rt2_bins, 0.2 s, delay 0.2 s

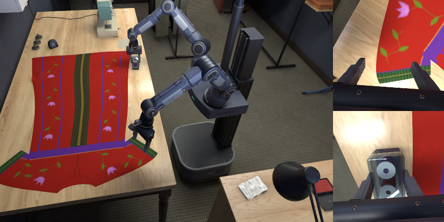R 481 -437 850, -5 1 -100, 98 -21 -5, 51. L 586 420 944, 25 12 -96, 42 -91 0, 88. Base. Camera 683 1212 1980, -19 -68 -71, -97 24 4

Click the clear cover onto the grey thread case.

0 128 128 124 128 127 128 159 128 128 128 128 128 128 51 128 128 128
